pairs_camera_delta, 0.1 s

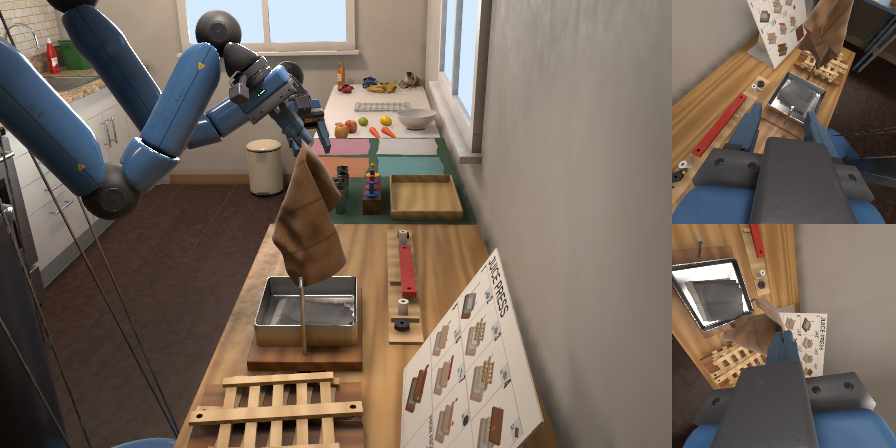R -58 -151 1058, 61 73 30, 79 -55 -26, 3. L -55 -171 1342, 27 83 -49, -95 15 -28, 61. Base. Camera 709, -3 -92 -40

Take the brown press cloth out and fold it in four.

R: position x=+0 y=+0 z=+0 rotation rx=+0.0 ry=+0.0 rz=-0.1 grip=-3 | L: position x=+0 y=+0 z=+0 | base forward=+0 left=+0 turn_left=+0.0
